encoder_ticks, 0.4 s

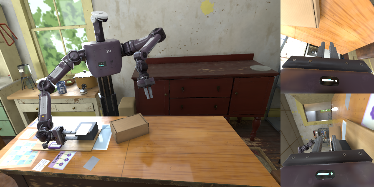R joints 31 56 -68 52 23 73 -20, 555 -361 93, 48 88 0, 0 0 -100, 30. L joints 119 40 -124 111 -56 -13 -23, 572 149 234, 52 0 -85, 1 100 0, 14. Torso joints 865. Base. Camera 1502 -284 743, -84 33 -42, 40 92 -7
2405,2689,1275,2642,2305,2874,1821,30,3407,2502,633,3308,1415,1896,1789,14,865,0,0,2048

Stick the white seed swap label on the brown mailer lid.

2371,2709,1266,2708,2325,2828,1805,30,3407,2502,633,3308,1415,1896,1789,14,865,0,0,2048
